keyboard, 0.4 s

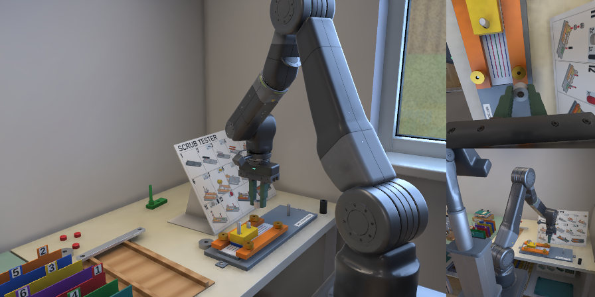R 97 423 1074, -1 100 0, -78 -1 63, 23. Base. Camera 508, 0 24 97, 100 1 0

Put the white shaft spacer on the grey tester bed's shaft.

> d75 f8 w49 q1 x23
